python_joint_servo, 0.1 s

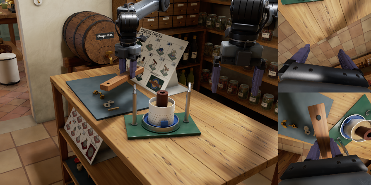R joints -16 6 -11 104 -39 -87 39, 301 -158 1010, 0 -1 -100, -20 98 -1, 35. L joints -7 -1 11 111 3 -104 20, 379 319 1110, 0 0 -100, -57 82 0, 94. Torso joints 758. Base. Camera 1065 595 1399, -68 -61 -40, -67 74 1
right.servo_j([-0.275, 0.102, -0.197, 1.818, -0.677, -1.522, 0.687])
right.gripper.move(0.035)
left.servo_j([-0.124, -0.014, 0.193, 1.945, 0.057, -1.821, 0.356])
left.gripper.move(0.094)
torso.move(0.758)
base.move(0.000, 0.000, 0.000)

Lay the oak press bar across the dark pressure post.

right.servo_j([-0.282, 0.090, -0.284, 1.867, -0.580, -1.581, 0.820])
right.gripper.move(0.026)
